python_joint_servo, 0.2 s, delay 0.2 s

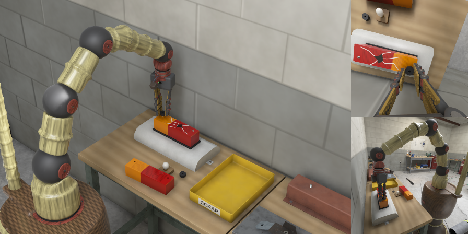R joints -12 20 24 80 0 57 -11, 649 126 139, -1 0 -100, -39 92 0, 24. Torso joints 141. Camera -635 -1319 1460, 56 60 -57, 73 -68 0
arm.servo_j([-0.202, 0.350, 0.417, 1.391, -0.002, 0.992, -0.197])
arm.gripper.move(0.024)
torso.move(0.141)

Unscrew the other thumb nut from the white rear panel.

arm.servo_j([-0.204, 0.338, 0.420, 1.399, -0.005, 0.984, -1.213])
arm.gripper.move(0.000)
